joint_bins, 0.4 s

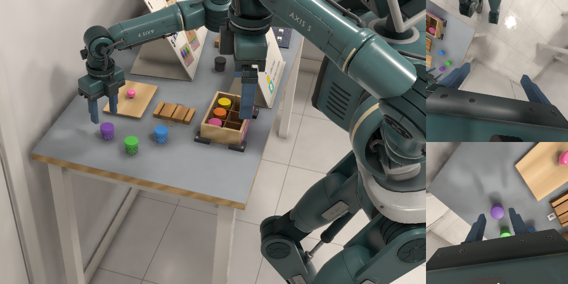R joints 89 11 -106 32 -77 80 65, 643 -183 77, 1 0 -100, -70 -71 0, 50. L joints -20 138 56 98 139 -103 46, 352 223 440, 0 0 -100, 0 100 0, 110. Torso joints 364. Base. Camera 470 1058 1024, -7 -77 -64, -100 4 5

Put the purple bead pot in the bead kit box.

119 123 128 119 127 121 124 116 128 128 128 128 128 128 128 255 128 128 128 128
